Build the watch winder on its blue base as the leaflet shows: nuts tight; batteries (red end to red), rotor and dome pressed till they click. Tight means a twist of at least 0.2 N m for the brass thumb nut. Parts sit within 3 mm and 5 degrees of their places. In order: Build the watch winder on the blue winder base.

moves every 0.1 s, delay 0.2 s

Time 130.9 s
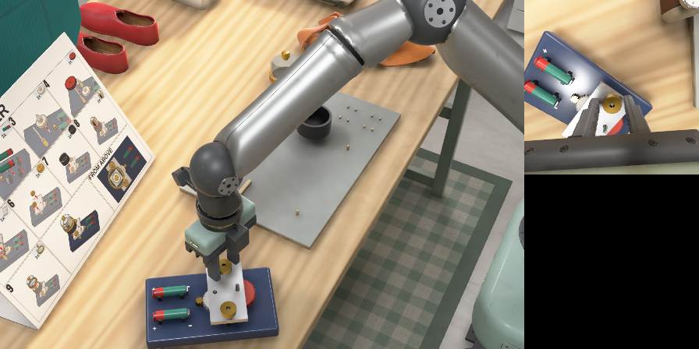C547 R483744428500600500559499581034e553642464

hold
hold
hold
R500501500500509501500
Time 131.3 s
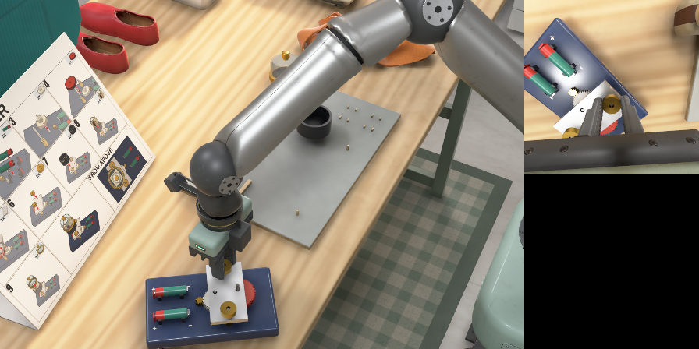C547 R483744429501600500549500587024e553643465

R500502500500523501500
R500502500500536500500
R500502500500547500500
R500502500500553500500
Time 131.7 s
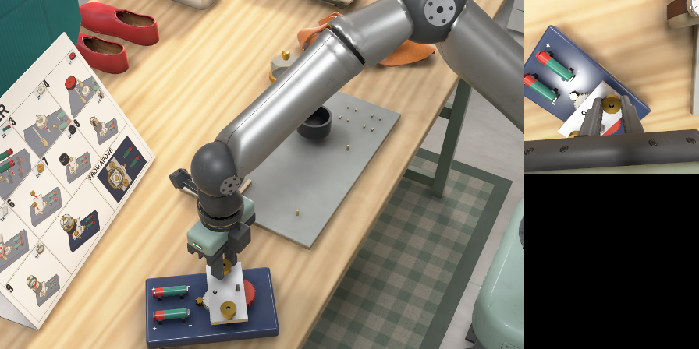C547 R483744429500600500563500578024e554642464

R500502500500554500500
R500502500500555500500
R500502500500555500500
R500502500500554500500
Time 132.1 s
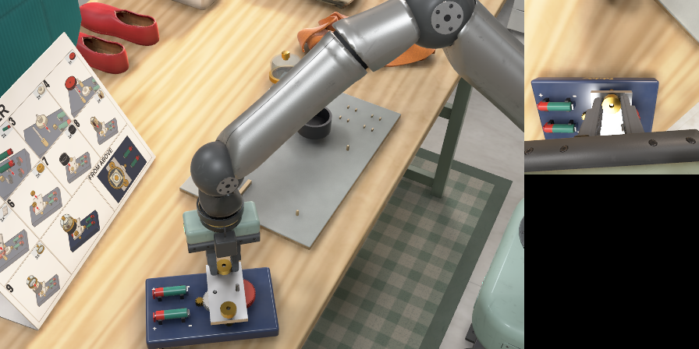C547 R483744428500600500599500513024e555639457

R500502500500554500500
R500502500500555500500
R500502500500555500500
R500502500500555500500
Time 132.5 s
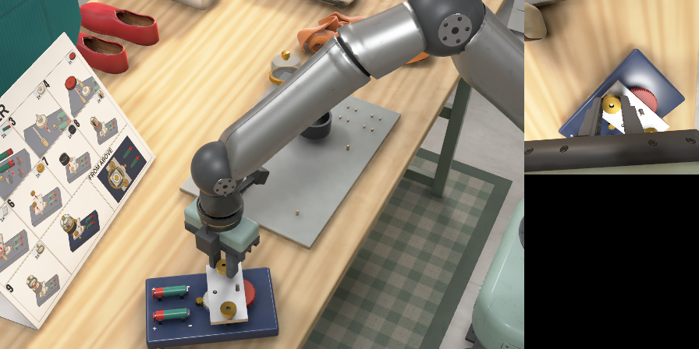C547 R483744428500600500576500436024e556636449

R500502500500555500500
R500502500500554500500
R500502500500554500500
R500502500500555500500
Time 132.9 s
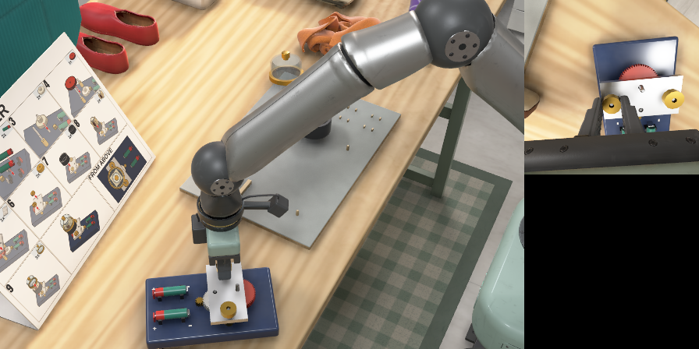C547 R483744429499600500503500400024e557635442

R500502500500555500500
R500502500500550500500
R500502500500542500500
R500502500500537500500
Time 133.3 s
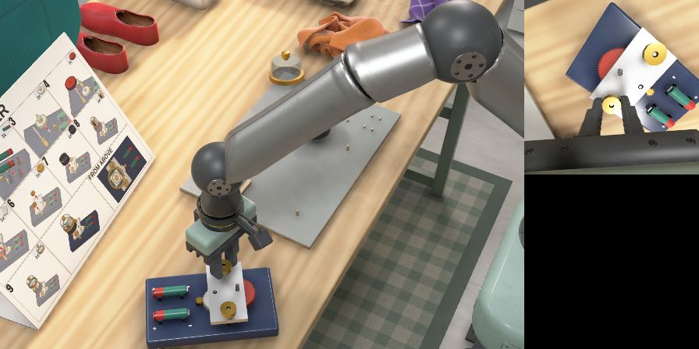C547 R483744429499600500428500430024e558635434

R500502499500536500500
R500502499500534500500
R500502499500532500500
R500502500500530500500
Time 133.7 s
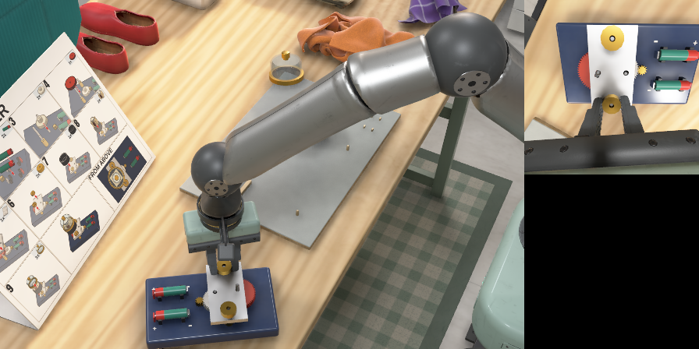C547 R483744429500600500401500483024e558635428

R500502500500529500500
R500502500500528500500
R500502500500527500500
R500502500500521500500
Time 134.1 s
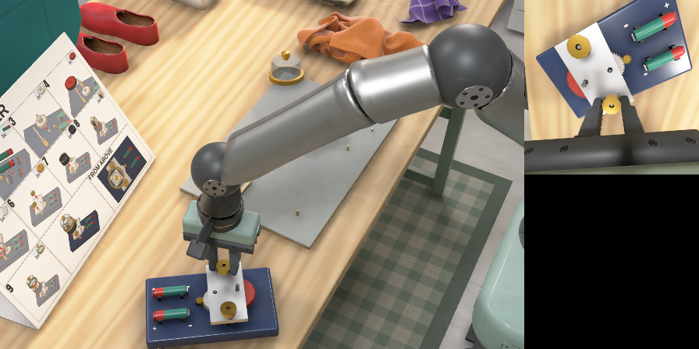C547 R483744429500600500404500528024e558636424

R500502500500511500500
hold
hold
R500502500500502500510
